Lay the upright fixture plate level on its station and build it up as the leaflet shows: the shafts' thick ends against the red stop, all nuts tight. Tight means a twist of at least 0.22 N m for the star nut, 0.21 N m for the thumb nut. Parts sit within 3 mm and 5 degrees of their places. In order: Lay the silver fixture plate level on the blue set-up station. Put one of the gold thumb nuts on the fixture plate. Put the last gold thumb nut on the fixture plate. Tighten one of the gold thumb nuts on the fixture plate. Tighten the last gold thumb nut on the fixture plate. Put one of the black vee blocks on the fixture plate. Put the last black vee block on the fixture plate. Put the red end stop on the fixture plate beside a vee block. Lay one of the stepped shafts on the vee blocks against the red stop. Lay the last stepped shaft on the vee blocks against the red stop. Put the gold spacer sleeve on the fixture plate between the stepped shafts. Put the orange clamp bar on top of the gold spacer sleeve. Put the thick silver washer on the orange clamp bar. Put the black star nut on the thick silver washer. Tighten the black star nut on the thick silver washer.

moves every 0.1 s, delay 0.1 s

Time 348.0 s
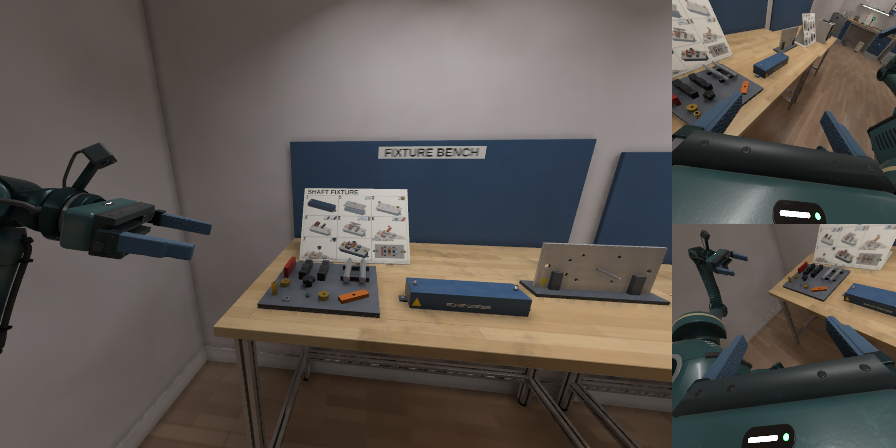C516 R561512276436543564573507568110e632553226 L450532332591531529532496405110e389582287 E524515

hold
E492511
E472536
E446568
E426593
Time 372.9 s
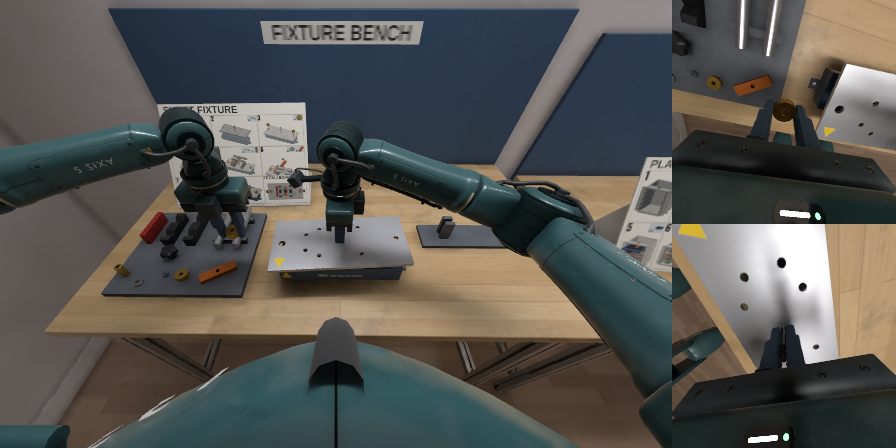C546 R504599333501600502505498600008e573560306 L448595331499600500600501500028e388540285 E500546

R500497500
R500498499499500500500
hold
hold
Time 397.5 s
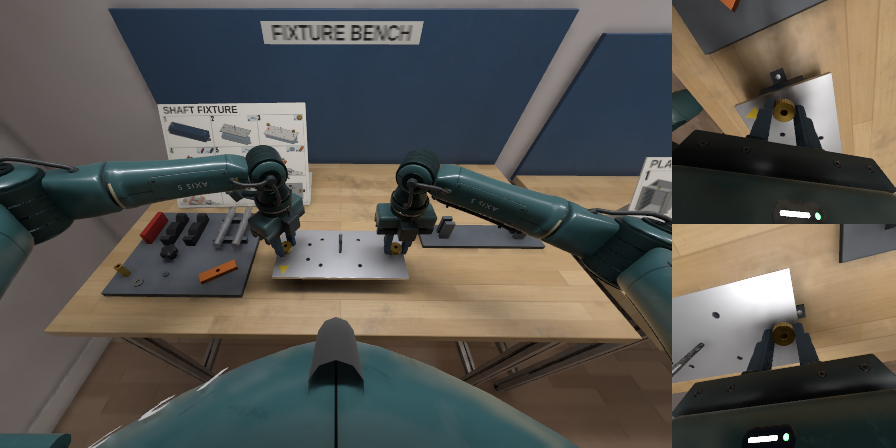C546 R537610333500600502599500490029e600563294 L473611334500600500564500576029e406546299 E500546

R501500500500552501500 L500500501500559500500
R501500500500553500500 L500500501500558500500e501495501
R501500500500553500500 L501500501501558500500
R501500499500553501500 L501500501501558500500
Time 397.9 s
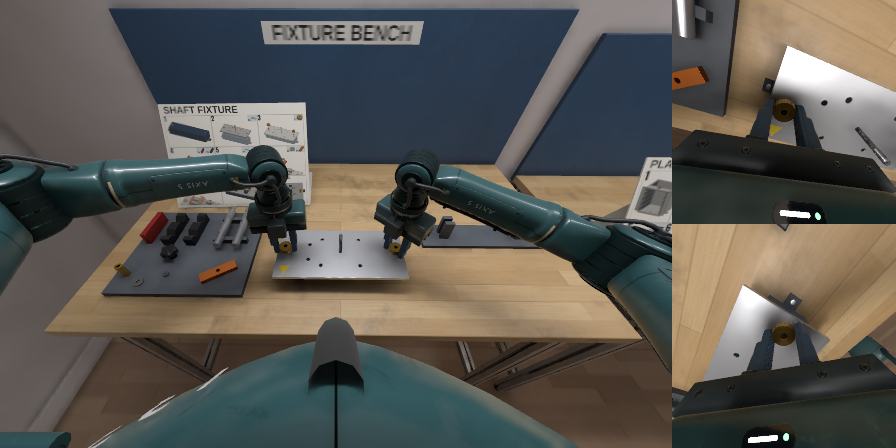C546 R536610333500600501571501429029e599566293 L473611334500600500599500510029e406545299 E500546

R502500499501552500500 L501500501500558500500
R502500499500549500500 L501500501501558501500
R502500499500531500500 L501500500501558500500e501494501
R502500498500511500500 L502500500500559500500
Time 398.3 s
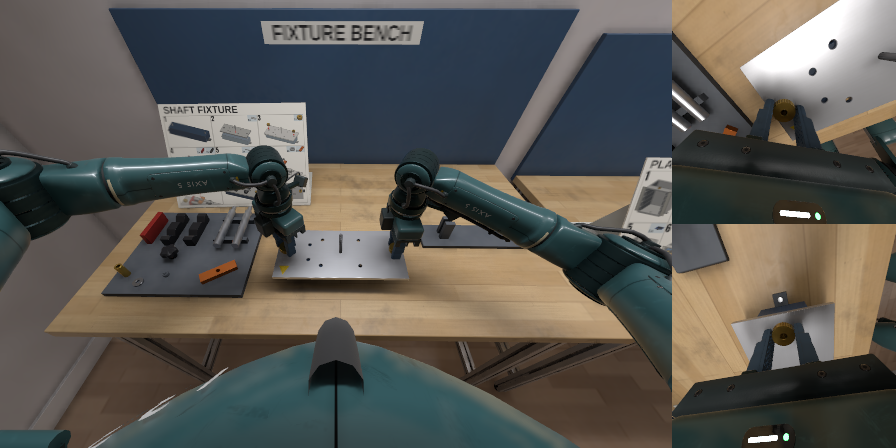C546 R536610334500600501491501400029e598570292 L473611333500600500564500423029e406544300 E500546

L502500500501559500500
L502500500501558500500
L502500500500558500500
L502500499500559500500
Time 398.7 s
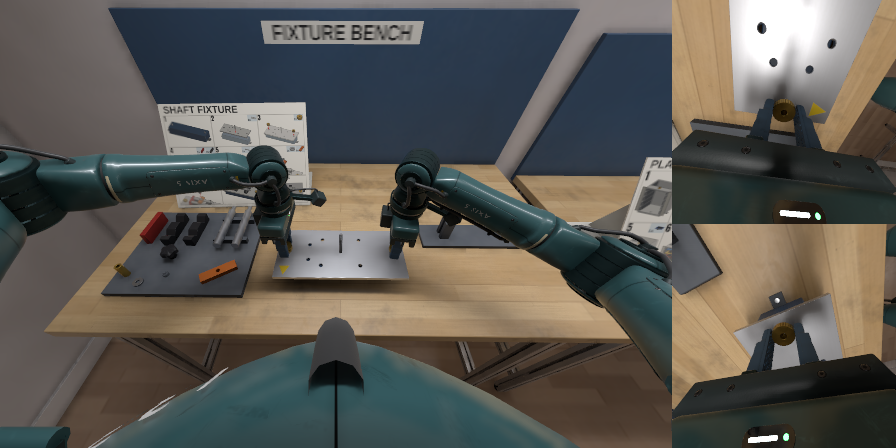C546 R536610334500600502481501402029e598571292 L473611333500600500483500402029e407543300 E500546

L502500499500559500500
L502500499500558500500e501496501
L501500499500558500500
L501500499500559500500
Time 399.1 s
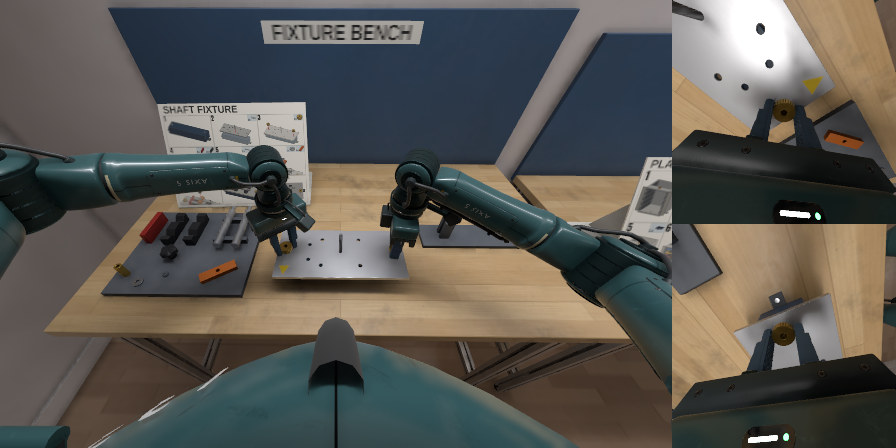C546 R536609334500600502481501402029e598571292 L473611333500600501413500450029e407541300 E500546

L501500499500559500500
L501500499500558500500
L501500499500558500500e500497500
L500500499500554500500
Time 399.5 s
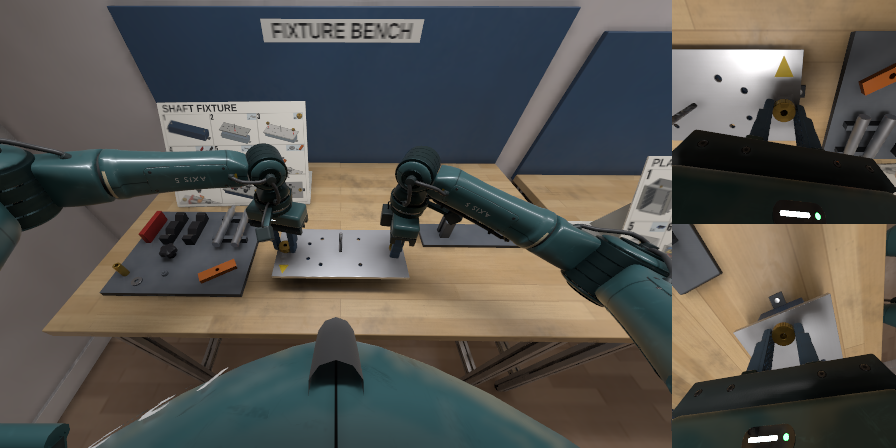C546 R536609334500600502481501402029e598570292 L473610333500600500406500535029e407541300 E500546

L500500499500534500500
L500500499500513500500
hold
hold
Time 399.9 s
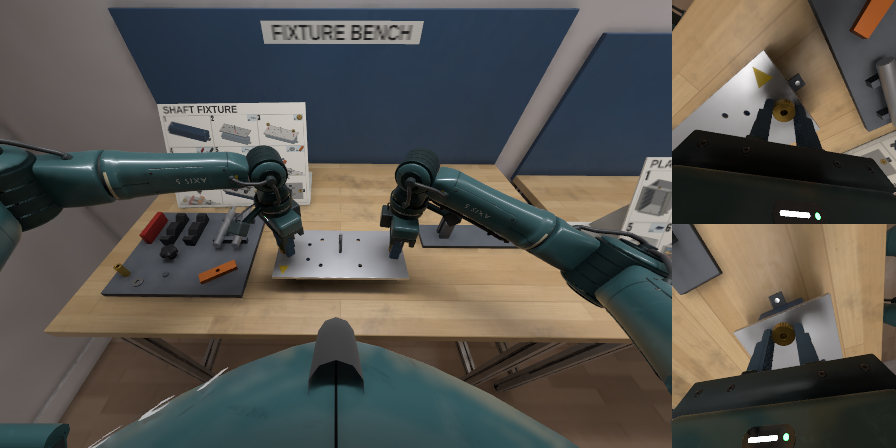C546 R536610334500600502481501402029e598571292 L473611333500600500436500577029e407541300 E500546

R500500499500500500500
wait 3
R500500500500500500500
hold
hold
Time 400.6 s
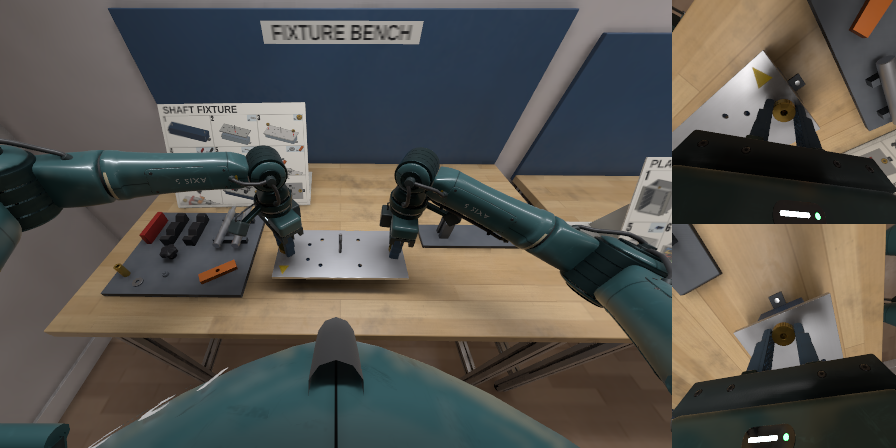C546 R536610334500600501481501402029e597571292 L473611334500600500437500577029e407541300 E500546

hold
R500500500500500500514 L500500499500500500515
R501500499500500500508 L500500499500501500508
R502500498500497500500 L500500499500498500500
R501500498500477499500 L500500500501477500500
R500500500500455499500 L500500500500454500500
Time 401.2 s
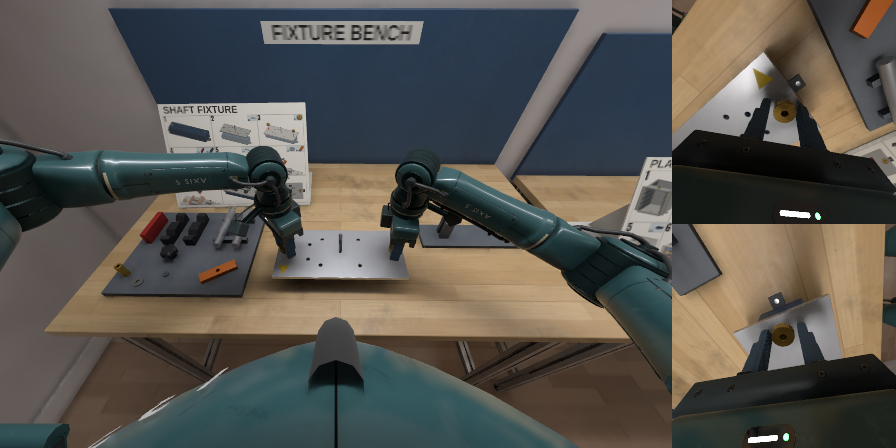C546 R537610333500600501482501402037e598571292 L473611333500600500436500577037e407541300 E500546

R500500501500444500500 L500500500500443500500
R501500500500442500500 L501500501500442500500
R500500500500442500500 L501500500500442500500
R500500500500442500500 L500500500500441499500
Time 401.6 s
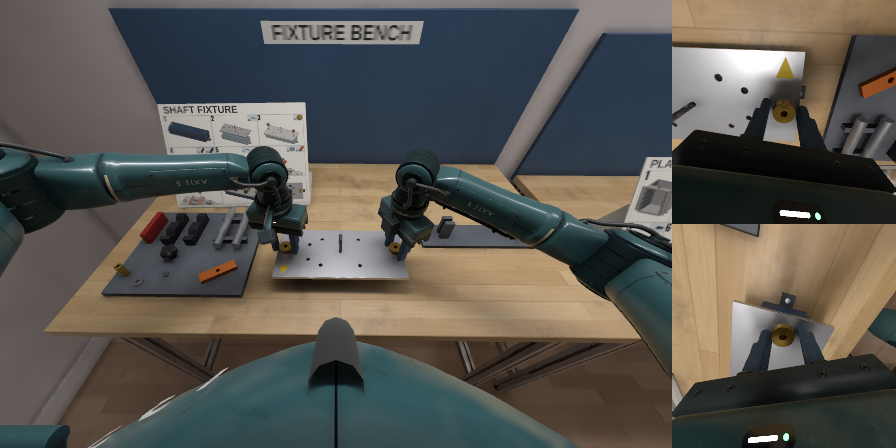C546 R537610333500600501555501417037e599567293 L473611333499600501401499511037e407542300 E500546

R500500500500442499500 L500500500500441499500e500499500
R500500500500442499500 L500500501500442500500
R500499500500442500500 L501500501500442500500
R501500500500442500500 L501500500500442500500
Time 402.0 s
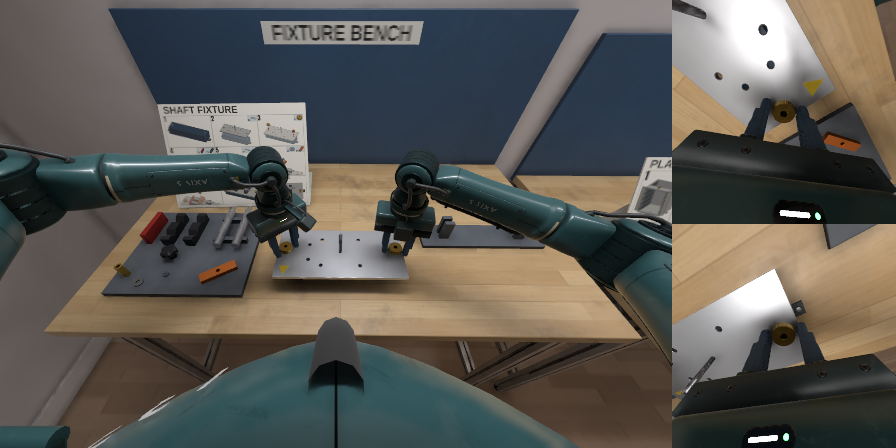C546 R537610333501600502599500488037e600563294 L473611334500600501428500431037e407542300 E500546

R500500500500442500500 L500500500500441500500
R500500500500442500500 L499500501500441500500
R500500500500442500500 L499500501501442500500
R500500500500442500500 L500500500501442500500
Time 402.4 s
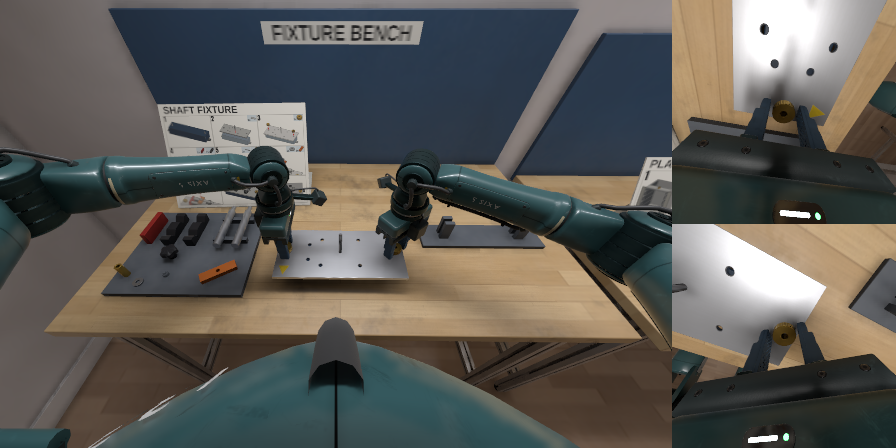C546 R537610333500600502573499568037e601560294 L473611334499600500508500400037e407544300 E500546

R500500500500443499500 L500500500500442499500e500500500
R500500500500443499500 L500500500500442499500
R500500500500442500500 L499500500500441500500
R500500500500442500500 L499500500500441500500
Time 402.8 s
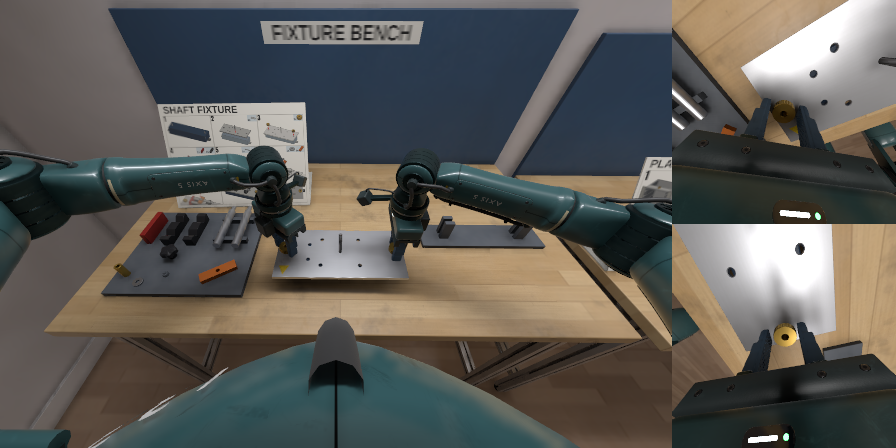C546 R537610333500600502495498600037e602557295 L473611334500600501581501442037e406545300 E500546

R500500500500442499500 L500500500500442500500
R500500500500442499500 L500500499500442500500
R500500500499442500500 L500500500500442500500
R500500500499442500500 L500500500500441500500
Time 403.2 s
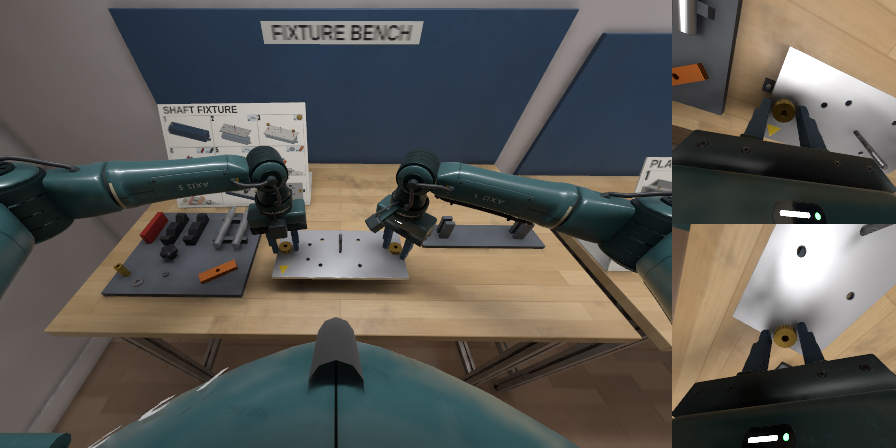C546 R537610333500600502420499561037e602555295 L473611334500600500597500525037e406546299 E500546

R500500500500442499500 L499500500500441500500e498500499
R500500500500442499500 L499500499500442500500
R500499500500442500500 L500500499500442500500
R500500500500446500463 L501500500500445500463
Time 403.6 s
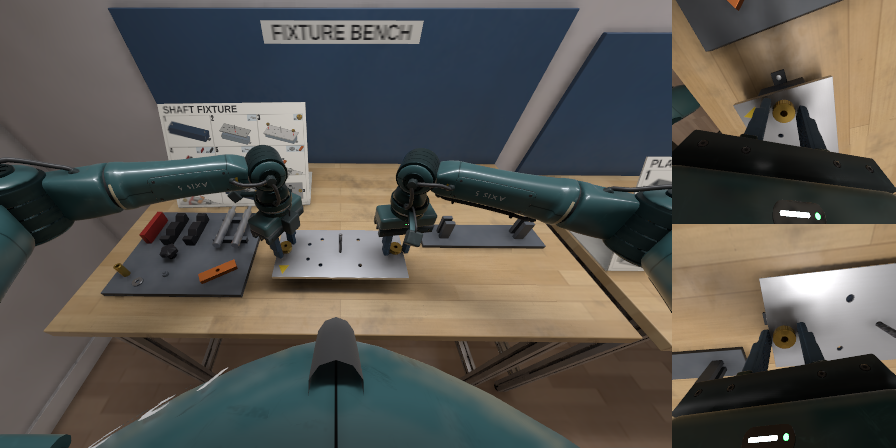C546 R537610333500600502402501478037e602553296 L473611334500600501542500591037e406547299 E500546

R500500500500465500500 L500500500500465500500
R500500500500490500500 L500500500500490500500
R499500500500521500500 L500500500500521500500
R499500500500546500500 L500500500500546500500
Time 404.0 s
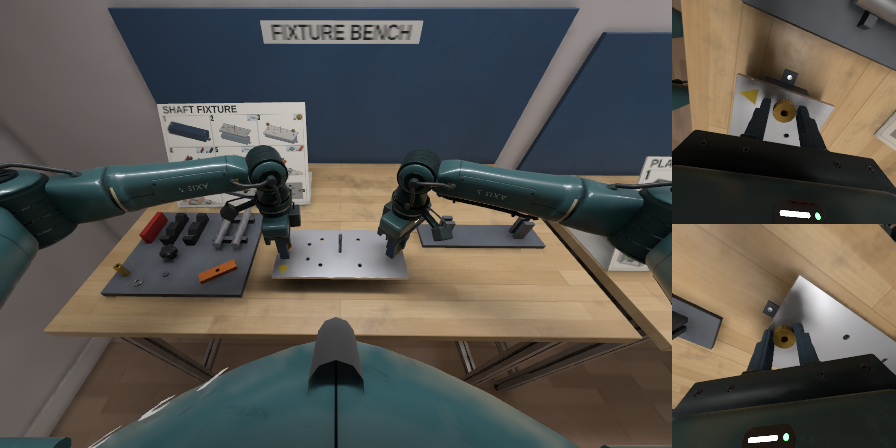C546 R537610333500600502426501433029e602552296 L473611333499600500492500600037e406548299 E500546

R499500500500557501500 L500500500500557500500
R499500500500559501500 L500500500500558500500e501495501
R500500500500558500500 L500500500500558500500
R500500500500558501500 L500500500500558500500
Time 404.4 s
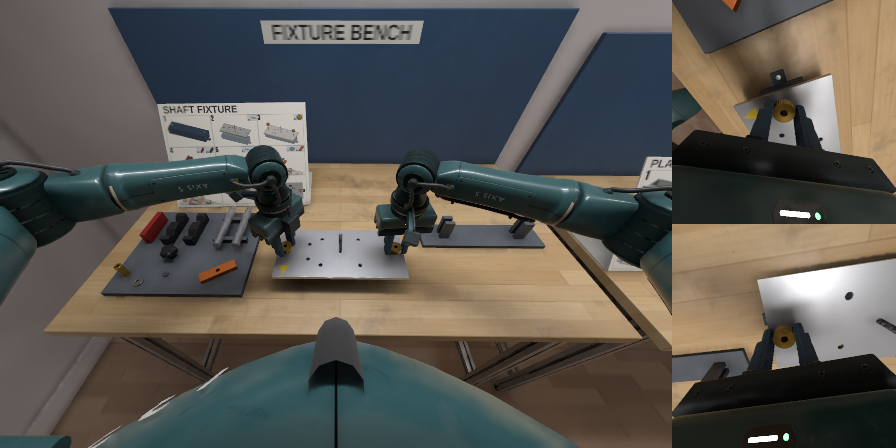C546 R537610333500600501400500503028e602554296 L473611334500600501563500577029e406547299 E500546

R501500500501559501500 L500500500500559500500
R501500500501559500500 L501500500500559500500
R501500500500558501500 L501500500500558501500e502494502
R502500500500558501500e502503498 L501500500500558500500
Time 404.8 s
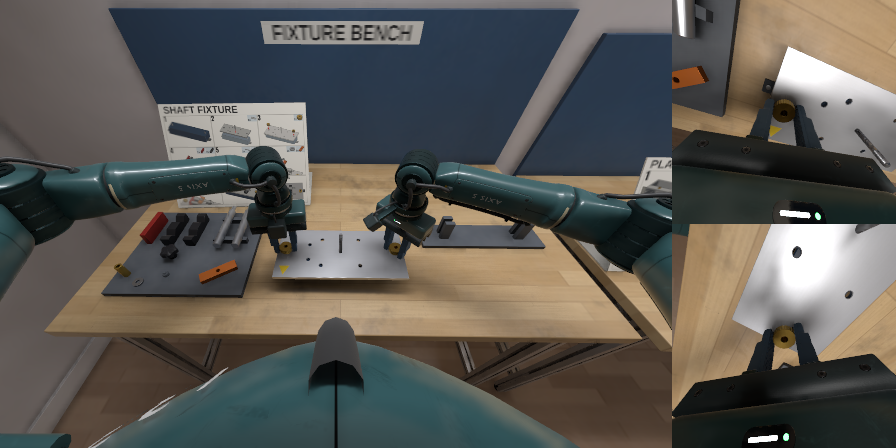C546 R536610333500600501439499579028e601556295 L473611334500600501600500501029e406546299 E500546

R502500499501559500500 L501500500500559500500
R502500499500559500500 L501500500500559501500
R502500498500559500500 L501500500500558501500
R502500498500558500500 L501500500501558500500
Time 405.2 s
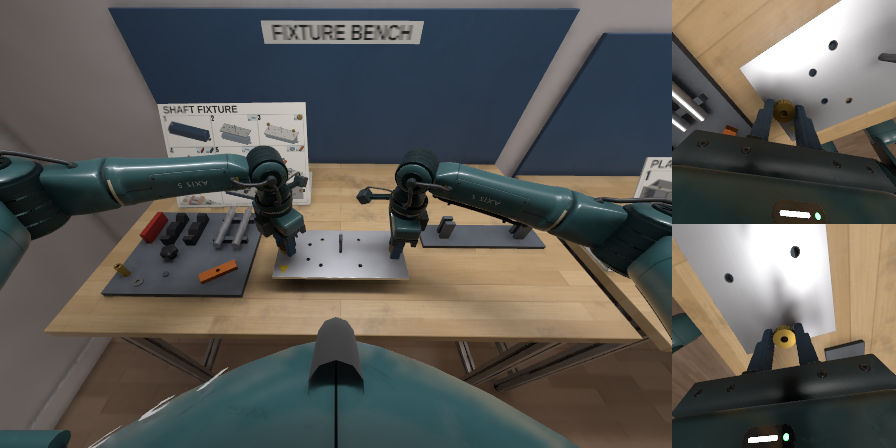C546 R536610334500600501521499598028e601558295 L473611333500600500564500424029e407544300 E500546

R502500497500558500500 L501500500501559500500
R502500497500558500500 L501500500501559500500e501494501
R502500497500558500500 L501500500501558500500
R501500496499558500500 L501500499501558500500
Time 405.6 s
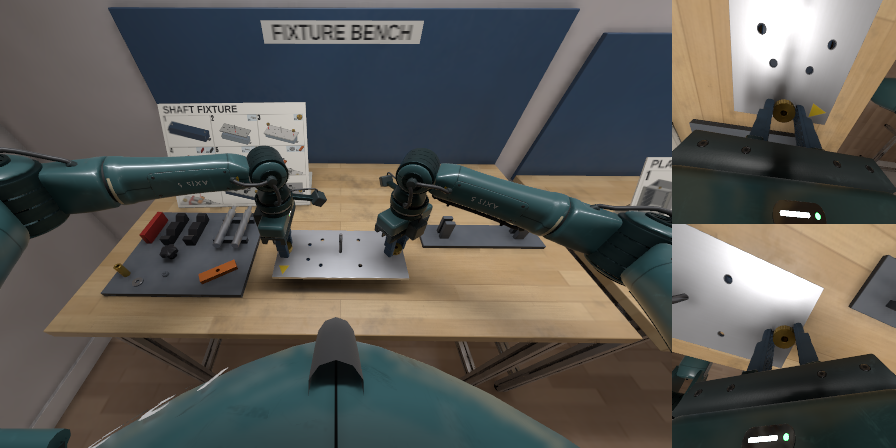C546 R537610334500600502589499546028e601561294 L473611333500600500483500402029e407543300 E500546

R501500496499559500500 L501500499501559500500
R500500496499559501500 L501500499500559500500
R500500496499558501500 L501500499500559500500
R499500496500558501500 L501500499501558500500
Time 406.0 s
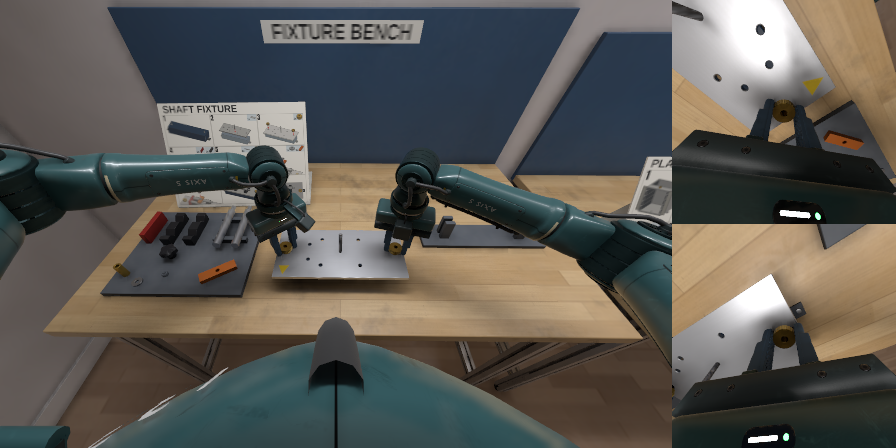C546 R537610334501600502596500471028e600565293 L473611333500600500419500441029e407542300 E500546

R499500496500558501500 L501500499500558500500e500497500
R498500497500558502500 L501500499500559500500
R498500497500558502500 L501500499500559500500
R498500498500554501500 L501500499500555500500
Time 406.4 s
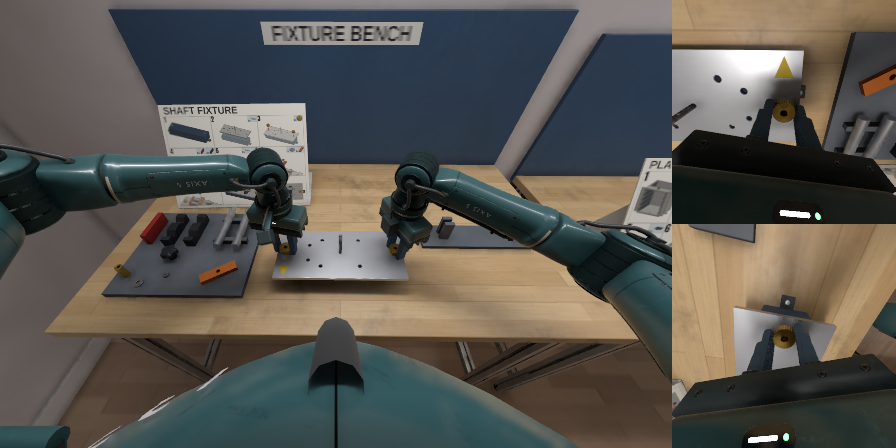C546 R537611334501600502529501404028e599569292 L473612333500600501406499535029e406542300 E500546

R498500498500533501500 L501500499500534500500
R498500498501512501500 L501500499500512500500
hold
hold
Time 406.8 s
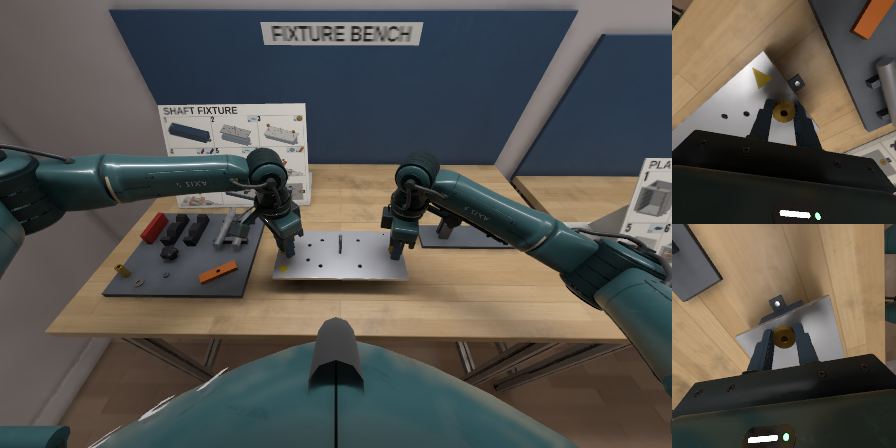C546 R537611333501600501477501403028e598572291 L473612333500600501436499577029e406542300 E500546

R498500499500500501514 L501500499500501500514
R498500499500497501509 L501500499500498500508
R498500499501476500500 L500500499500477500500
R500500500501454500500 L500500500500454500500e500499500
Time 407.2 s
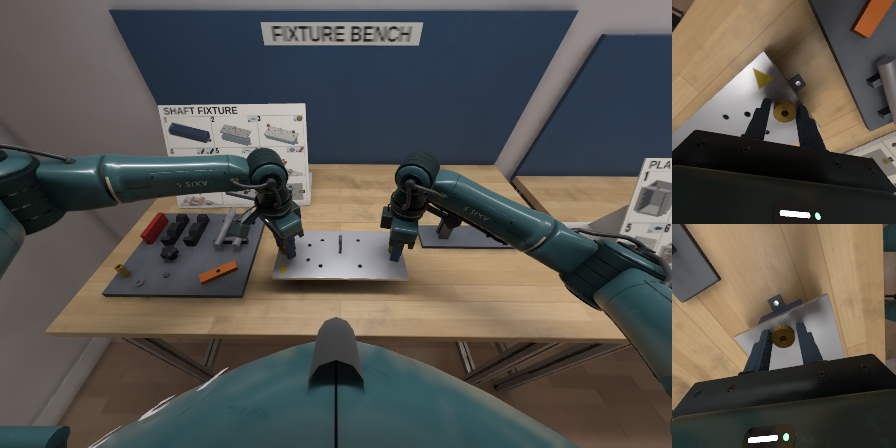C546 R537611333500600501478501403037e597572291 L473612333500600501436500577037e406542300 E500546

R500500500500444500500 L500500500500444500500
R500500500500442500500 L500500501500442500500
R500500500500441499500 L500500500500441500500
R500499500500441499500 L501500500500441500500
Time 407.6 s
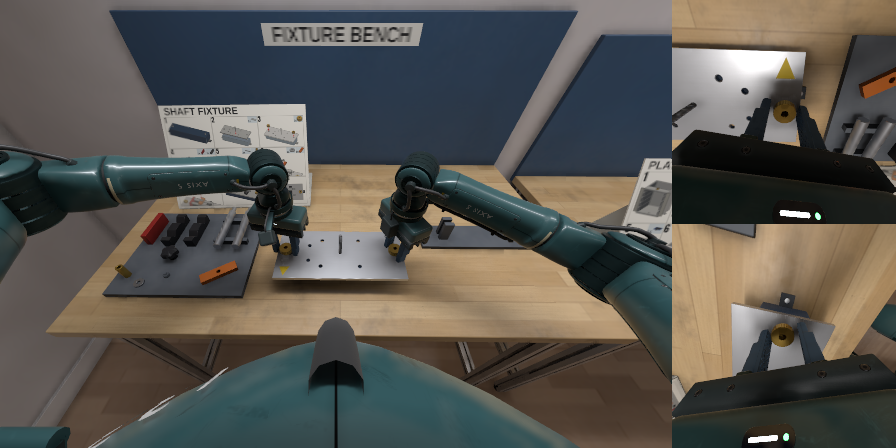C546 R537611333500600502552502414037e599568292 L473612333500600501401500511037e407543300 E500546

R501500500500442499500 L501500500500442499500e500501500
R500500500500442500500 L500500500500442499500
R500500500499442500500 L500500500500442500500
R500499500500442500500 L500500501500442500500
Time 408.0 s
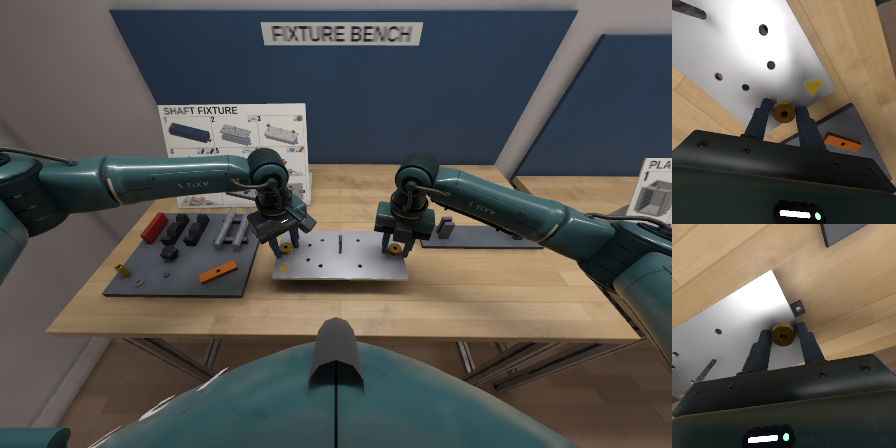C546 R537611333500600502599500485037e600564293 L473612333500600501428500431037e406544300 E500546

R500500500500442500500 L500500501500442500500e500501500
R500500500500442499500 L499500500500442500500
R500500500500441499500 L500500500500441500500
R500500500500441500500 L500500500500441500500
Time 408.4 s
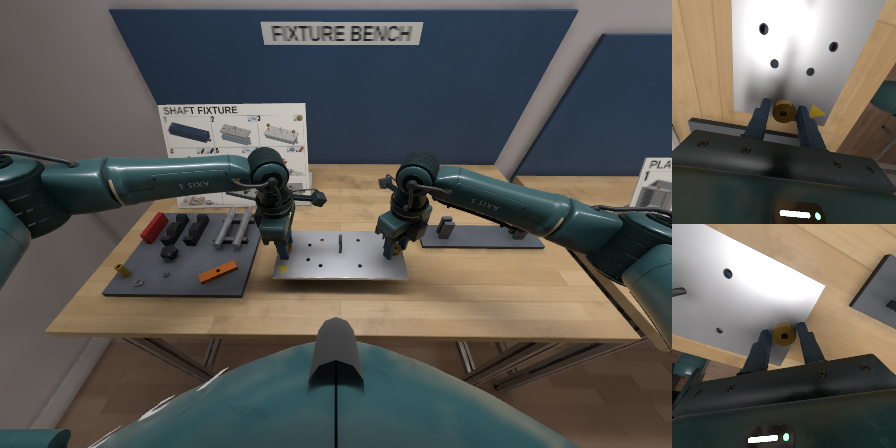C546 R537611333500600502575499566037e601561294 L473612334500600501507501400037e407544300 E500546

R500500500499442500500 L500500500500442500500
R500500500500442500500 L500500500501442500500e500501500
R500500500500442500500 L499501501501442500500
R500500500500442499500 L499500500500442499500
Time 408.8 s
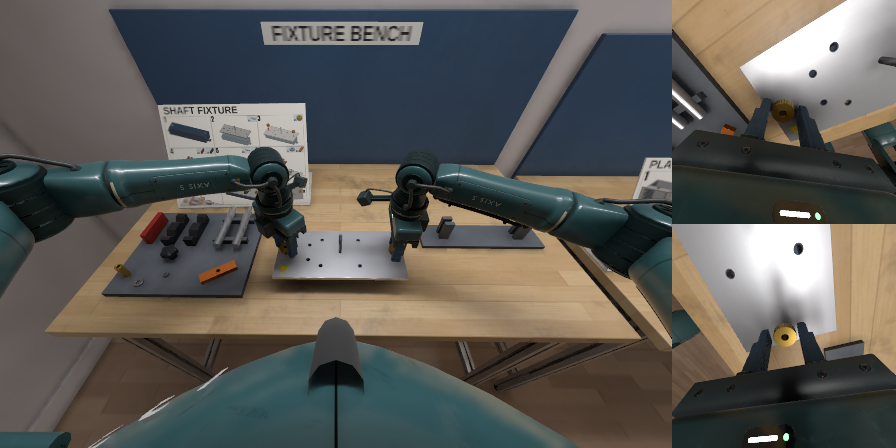C546 R537610333500600502497498600037e602558295 L473612334499600501581501442037e407545300 E500546

R500500501500442499500 L499500500500441499500
R500500500500441500500 L499500500500441500500e500501500
R501500500500442500500 L500500500500442500500
R501500500500442499500 L501500500500442500500
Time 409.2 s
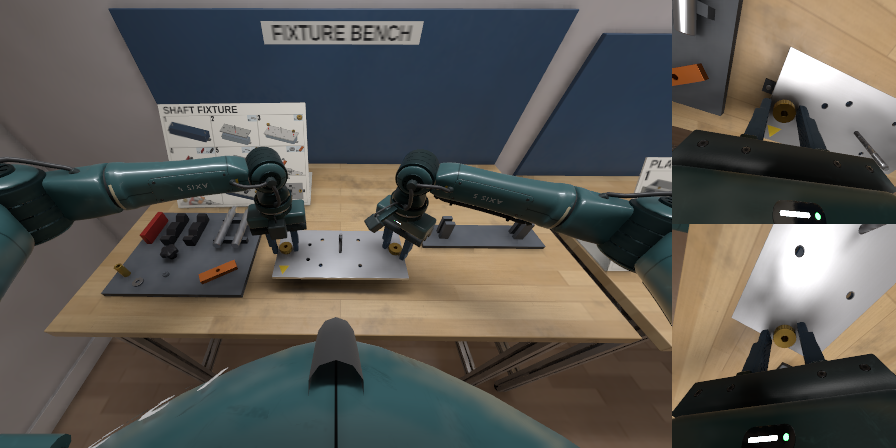C546 R537610333500600502421499562037e602555295 L473612334500600501597500525037e406546299 E500546

R499500500499442499500 L500500499500442500500
R499500500499441499500 L500500499500442500500
R500499500500441500500 L500500500500442499500
R500500500500446500463 L500500500500445499463e499502499
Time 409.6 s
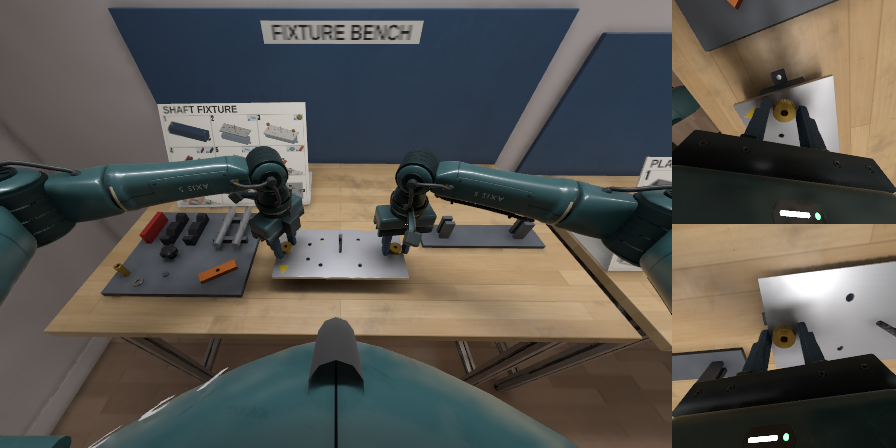C546 R537610333501600501402501479037e602553296 L473611333499600501543500590037e406548299 E500546

R500500500500465500500 L499500500500464500500
R500500500500490500500 L500500500500490500500
R499500499500521500500 L500500500500521500500
R499500499500546500500 L500500500500546501500
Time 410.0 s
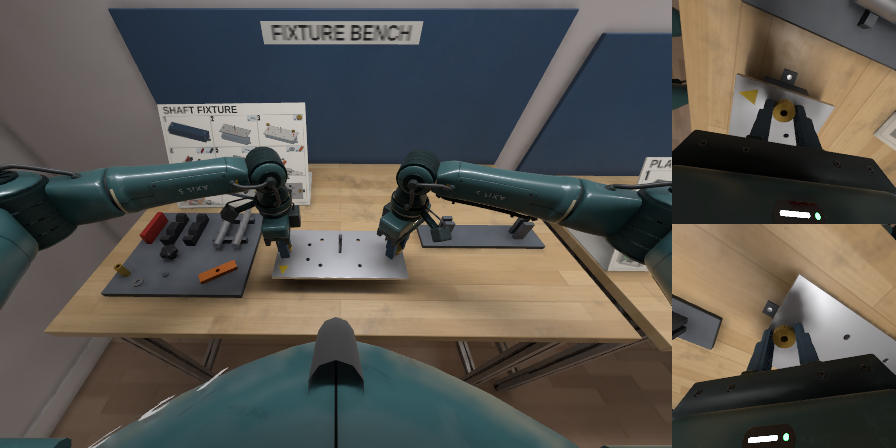C546 R537610333500600502425501433029e602552296 L473612334500600501492499600028e406549299 E500546

R499500500500556501500 L500500500500557501500
R500500500500559501500 L500500500500559500500
R500500500500559501500 L500500500500558500500e500493501
R500500500501559501500 L500500500500558501500
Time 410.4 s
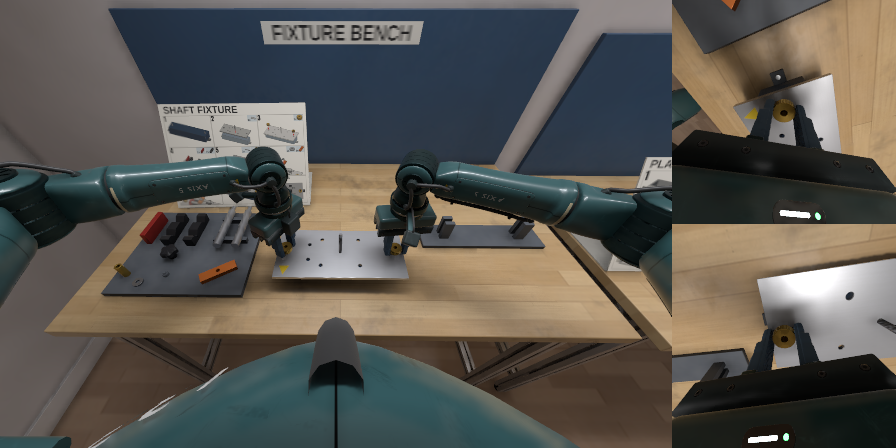C546 R537610333501600501400500503029e602554296 L473612334500600501564499577028e406548299 E500546

R501500500501558501500e501501499 L500500500500558501500
R501500500500558501500 L500500500500559501500
R501500500500559501500 L501500500500559501500
R501500499501559500500 L501500500500558501500
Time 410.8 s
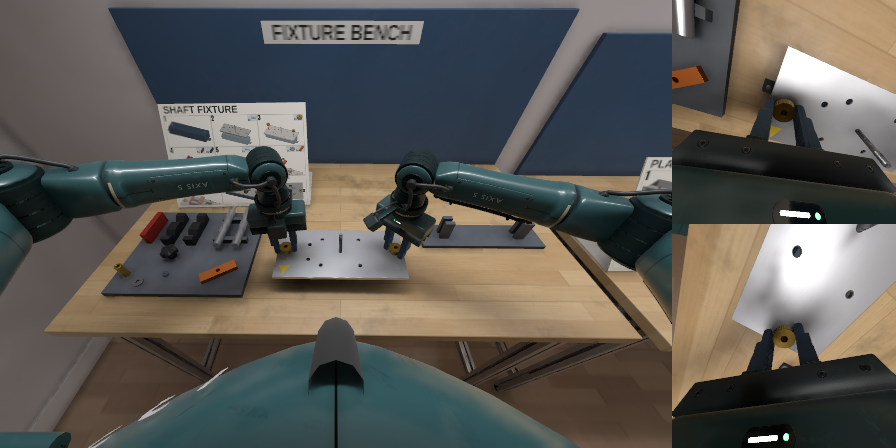C546 R536610333500600501438499579029e602555295 L473611334500600501600500501028e406546299 E500546

R502500499501559500500 L501500500500558501500
R502500499501558501500 L501500500501559501500
R502500498500558500500 L501500500501559500500e501495501
R502500498500559500500 L501500500500559500500
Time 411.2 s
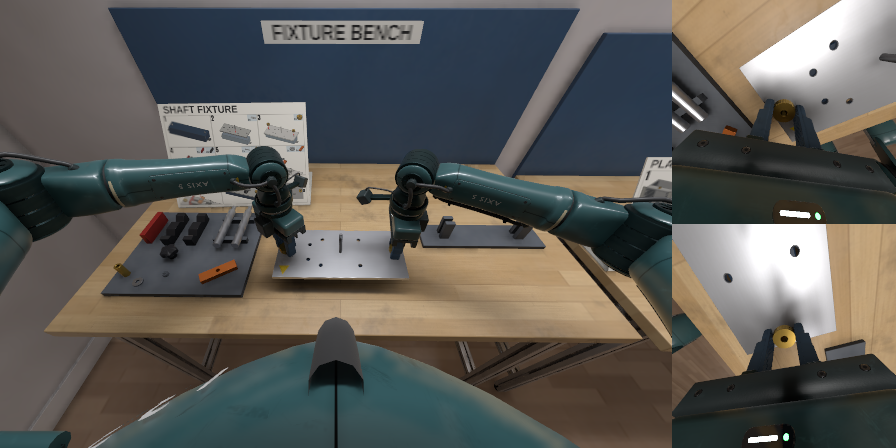C546 R536610334500600502521498598029e601558295 L473612333500600500565500424028e406545299 E500546

R502500498500559500500 L501500500501559500500
R501500497499558500500 L501500500501558500500
R501500497499558500500 L501500499500558500500
R501500497499558500500 L501500499501559500500e502497501
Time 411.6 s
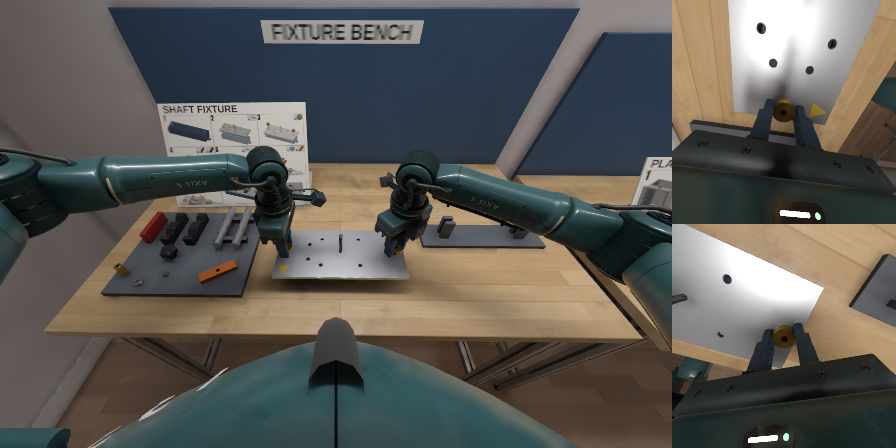C546 R537610334500600502589499546029e601561294 L473611333500600500483500402028e407544300 E500546

R501500497499558501500 L501500499501559500500
R500500497500558501500 L501500499500558500500
R500500497500559501500 L501500499500558500500
R499500497500558501500 L501500499500559500500
